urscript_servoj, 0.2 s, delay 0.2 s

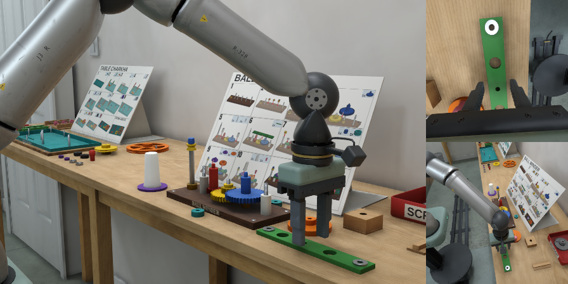R joints 14 35 -22 93 16 54 48, 521 -270 28, 0 0 -100, -100 -2 0, 47. Torso joints 391. Base. Camera -97 -842 328, 59 79 -17, 80 -60 -1
servoj([0.2406, 0.6153, -0.3821, 1.6290, 0.2743, 0.9506, 0.8304])
rq_move(146)
set_torso([0.391])
set_base([0.000, 0.000, 0.0000])

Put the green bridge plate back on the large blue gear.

servoj([0.2458, 0.6361, -0.3752, 1.6396, 0.2838, 0.9198, 0.8232])
rq_move(239)
